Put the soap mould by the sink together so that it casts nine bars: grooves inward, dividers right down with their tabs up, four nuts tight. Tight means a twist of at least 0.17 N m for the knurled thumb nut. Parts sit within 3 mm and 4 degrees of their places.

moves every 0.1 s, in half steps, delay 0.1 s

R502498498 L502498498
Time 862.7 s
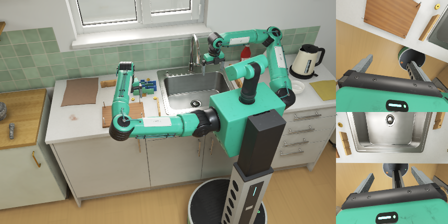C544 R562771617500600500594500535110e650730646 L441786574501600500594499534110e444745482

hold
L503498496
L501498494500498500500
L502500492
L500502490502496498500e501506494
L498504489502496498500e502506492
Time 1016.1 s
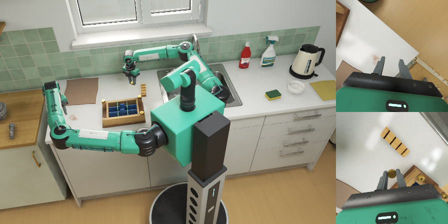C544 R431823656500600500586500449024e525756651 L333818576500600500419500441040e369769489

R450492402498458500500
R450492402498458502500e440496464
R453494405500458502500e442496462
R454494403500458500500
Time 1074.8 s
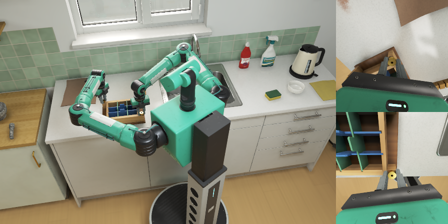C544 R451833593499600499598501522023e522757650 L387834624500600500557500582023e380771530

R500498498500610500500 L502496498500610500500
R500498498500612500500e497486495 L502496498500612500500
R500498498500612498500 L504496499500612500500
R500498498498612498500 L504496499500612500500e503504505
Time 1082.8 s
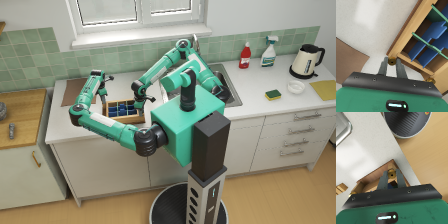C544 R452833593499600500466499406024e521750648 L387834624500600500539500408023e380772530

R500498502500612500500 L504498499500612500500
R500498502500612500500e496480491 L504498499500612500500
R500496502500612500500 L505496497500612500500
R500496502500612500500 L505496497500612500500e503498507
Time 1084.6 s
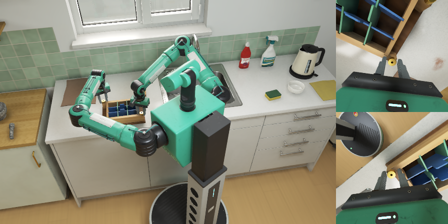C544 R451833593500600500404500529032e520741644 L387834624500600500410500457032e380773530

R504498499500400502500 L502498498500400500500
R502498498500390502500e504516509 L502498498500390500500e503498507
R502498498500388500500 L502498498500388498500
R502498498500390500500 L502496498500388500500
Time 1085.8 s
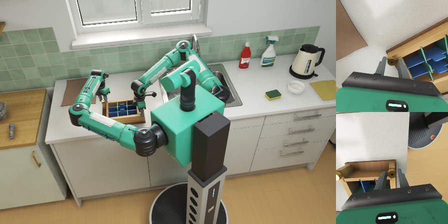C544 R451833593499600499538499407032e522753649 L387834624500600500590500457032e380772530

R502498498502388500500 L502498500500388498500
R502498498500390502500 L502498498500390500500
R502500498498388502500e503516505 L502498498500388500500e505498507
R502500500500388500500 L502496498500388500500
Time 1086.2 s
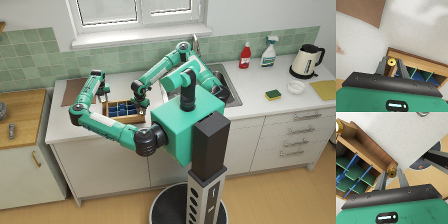C544 R451833593499600499593500464032e522756650 L387834624501600500593499536032e380772530

R502498500502388500500 L502496498500388500500
R502498498500390502500 L502500498500388500500e504498509
R502498498500390502500 L500500498500390500500
R502498498500388500500 L502498498500390500500
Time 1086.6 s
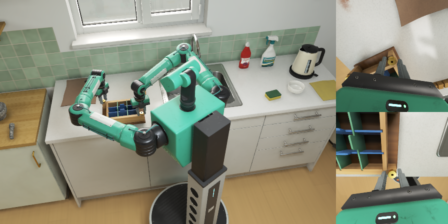C544 R451833593499600499590501543032e522758651 L387834624500600500537500593032e380771530

R502500498500388500500e498512502 L502498498500388500500e505500505
R502500498500388500500 L502496498500388500500
R502498500500390502500 L502496498500388500500
R502498498500390502500 L504498499500388500500e504498509
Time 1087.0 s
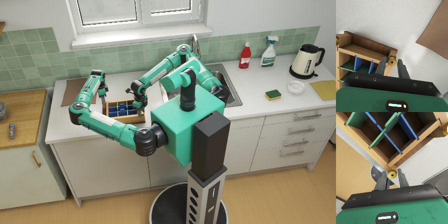C544 R451833593500600499531501595032e522760651 L387834624500600500458500591032e380770531

R502498498502414502500 L502498498500414500500
R502498498502456500500 L502496500500458500500
hold
L502498498
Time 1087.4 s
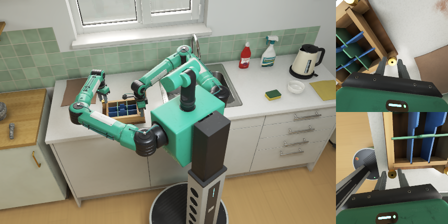C544 R451833593499600499472500596032e522762651 L387834624501600500414501552032e381769531

R502500500500500500480 L502498498502500500480
L502498498
R502498498
hold
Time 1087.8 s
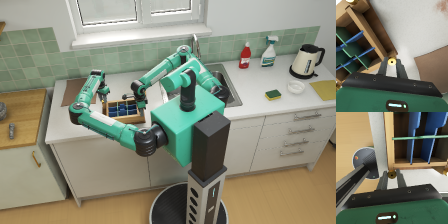C544 R451833593500600499471501596024e522762651 L387834624501600500414500551024e380769530

R502498498500526500500e500494500 L502498498500524500500
R502498498500568500500 L502498498500568500500
R502498498500598500500 L502498498500600500500
R502498498500610500500e500492498 L502498498500610500500e502504509
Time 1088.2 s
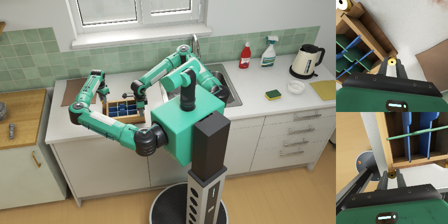C544 R451833593500600499494501600024e522761651 L387834624501600500428500569023e380770530

R502498498500612500500 L502498498500610500500
R503498496500610500500 L502498498500610502500
R503498496500610498500 L502498498500612500500e503506505
R503498496498612498500 L502498498500612500500
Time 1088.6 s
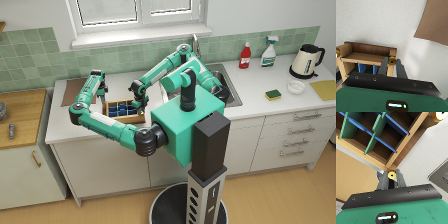C544 R451833594499600499567501574024e522759651 L387834624500600500499500600023e380771530

R501498496498612500500e498490498 L502498498500610500500
R500498498500612500500 L502498500502612500500
R500498498500610500500 L502498500502612500500e503504507
R500498498500612500500 L502498500500612500500
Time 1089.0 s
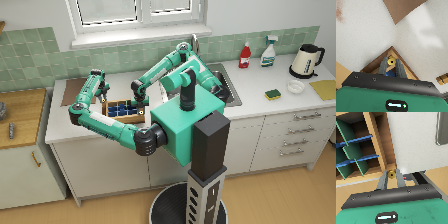C544 R451833593500600499600500502024e522757650 L387834624500600500572500569023e380771530

R500498498500612500500e497486495 L502498500500612500500
R500496498500612500500 L502498498500612500500
R500496498500612498500 L502498498502612500500e502502502
R498496500500612498500 L502498498502610500500
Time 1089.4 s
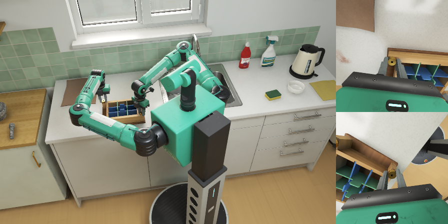C544 R452833593499600499570500429024e522754650 L387834624500600500600500495023e380772530

R498496500500610500500e497484495 L504498499500610500500
R498496500500610500500 L504498499500610500500
R498496500500612500500 L504498499500612500500
R498496502500612500500 L504498499500612500500e503502505
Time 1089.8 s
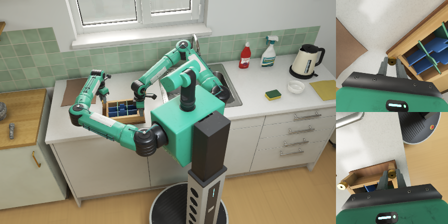C544 R452833593500600499497499400024e521751648 L387834624500600500565500424023e380772530

R498496502502612500500 L504498499500612500500
R500496502502612500500e496478491 L504498499500612500500
R500496502502612500500 L504498499500612500500
R500496502502612500500 L504498499500612500500e503502505
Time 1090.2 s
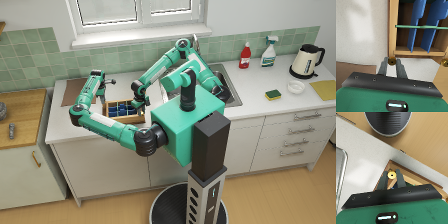C544 R452833593500600499425499434024e521747647 L387834624501600500489500401023e380773530

R500496502502612500500 L504498499500612500500
R499496504502612500500e494476489 L505498497500612500500
R501496504500588498500 L505496497500588500500
R502496502500544498500 L505496497500544500500
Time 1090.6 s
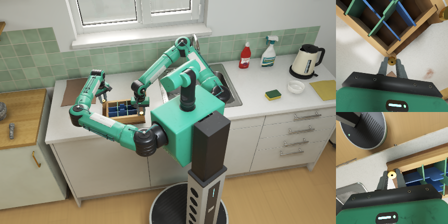C544 R451833593499600499400499509024e520743645 L387834624500600500420500440023e380773530

hold
R502496502502502500500
hold
hold
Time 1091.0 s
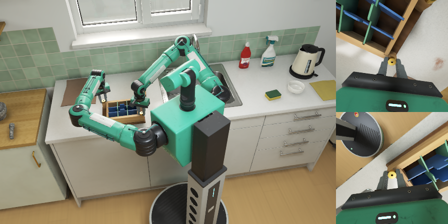C544 R451833593500600499404500529023e520741645 L387834624500600500410500456023e380773530

R502496502502498500510 L505496497500500500510
R500496502502498500509 L505496497500500500509
L502498498
hold
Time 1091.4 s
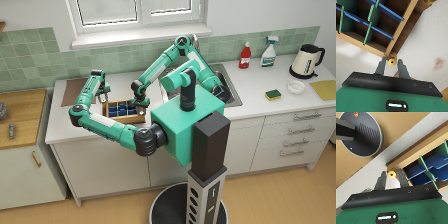C544 R451833593500600500404500529033e520741644 L387834624500600500410500457032e380773530

R502498500500476500500 L502500500500474500500
R504498499500432500500e501512504 L502498498500432500500e503498507
R504498499500400502500 L502496498500400500500
R502498498500390502500 L502496498500390500500
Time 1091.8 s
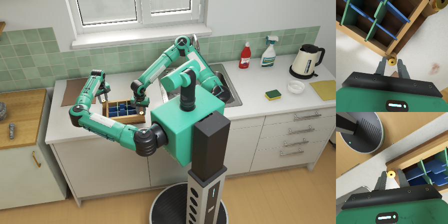C544 R451833593500600500400500507032e520742645 L387834624500600500422501438032e380773530

R502500498500390500500e502518509 L502498498500390500500e503500507
R502500498500388500500e502526511 L502498498500388500500
R502498498500388502500 L502498498500388500500
R502498498500388502500 L502498498500388500500
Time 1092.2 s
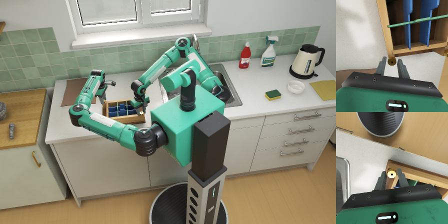C544 R451833593500600499426499433032e521746647 L387834624500600500491500400032e380772530

R502500500502388502500e501516504 L502498498500388500500e503498507
R502498498500390502500 L502498498500390500500
R502498498500390500500 L502496498500390500500
R502498498500390500500 L502496498500388500500e504498509
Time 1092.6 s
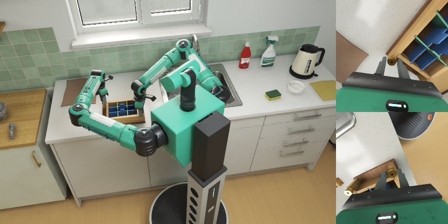C544 R451833593499600499498499400032e521750648 L387834624500600500566500425032e380772530

R500500498500388502500 L502498500500388500500
R502498500500390502500 L502498500500390500500
R504498499500388500500e503512505 L502498498500390500500e503500507
R502498498500388500500 L502496498500388500500
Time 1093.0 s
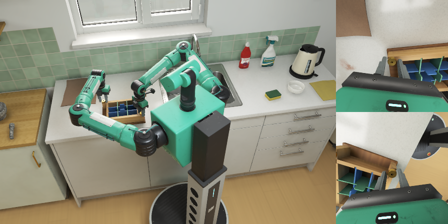C544 R451833593499600499571500430032e522755650 L387834624500600500600500497032e380772530

R500498498500390502500 L502496498500388500500e504496503
R502500498500390502500 L502500498500390500500
R504500499500390502500 L502498498500390500500
R502498498500388502500e500512502 L502498498500388500500e501500506
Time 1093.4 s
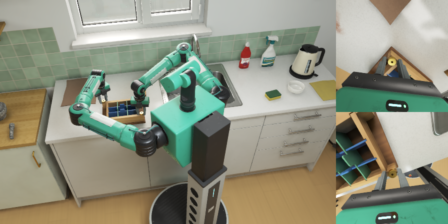C544 R451833593500600499600500503032e522757650 L387834624500600500571500570032e380771531

R502498500502390500500 L502498498500390500500
R502498500502388500500 L502498498500388500500e503498505
R502500498500390500500 L502498498500390500500
R502498498500388502500 L502498498500388500500e503496505
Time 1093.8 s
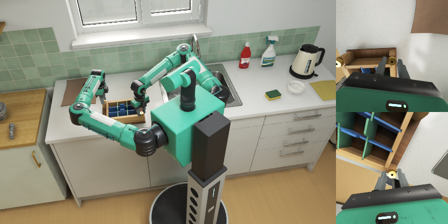C544 R451833593500600499566501575032e522759651 L387834624500600500498500600032e380771531

R502500498500388502500 L504498499500388500500
R502498500500388502500 L502496498502388500500
R502498500500414500500 L502496498502414500500
R502498498500456500500 L502498498500456500500e504496509
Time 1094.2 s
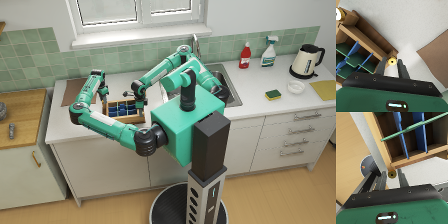C544 R451833593499600499491501600032e523762651 L387834624501600500426500567032e380770530

R501498496500488500500e496494497
R502498498
R502498498502500500480 L502498498500500500480
hold
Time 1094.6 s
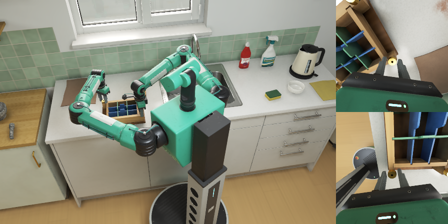C544 R451833593500600499471501596032e522761651 L387834624501600500414501552032e380769531

hold
hold
R502498500500526500500 L502498498500524500500
R502498500500568500500 L502498498500568500500
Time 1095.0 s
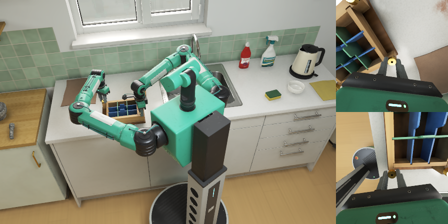C544 R451833593500600499471501596024e522761651 L387834624501600500414501551024e380769531

R502498500500598500500 L502498498500600500500
R502498498500610500500 L502498498500610500500e503504505
R502498498500612500500 L502498498500612500500
R502498498500612498500e496490497 L502498498500612500500
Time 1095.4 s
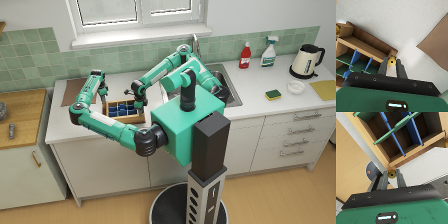C544 R451833593499600499533501594024e522761651 L387834624501600500460500592024e380770531

R502498498498612498500 L502498498502612500500
R500498498500612500500 L502498498502610500500
R500498498500610500500e498490498 L502498498500610500500e505504507
R500498498500610500500 L502498498500612500500
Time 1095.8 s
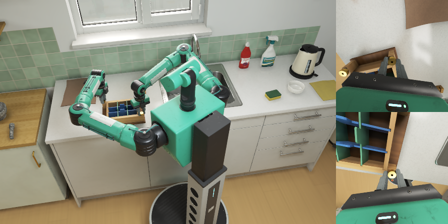C544 R451833593500600499595501531024e522758650 L387834624500600500548500588024e380771530

R500498498500610500500 L502498498500610500500
R500498498500612500500 L502498498500612500500e503502505
R500498498500614500500e497486495 L502498498500612500500
R500498498500612500500 L502498498500612500500
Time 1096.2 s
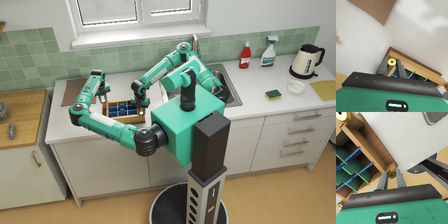C544 R452833593499600499588500453024e522755650 L387834624500600500597500525023e380771530

R500498500500612500500 L502498498500614500500
R500498500500614500500 L502498500502614500500
R500498500500614498500e493484493 L504498501502614500500e501502504
R502498500500614498500 L504498499500614500500
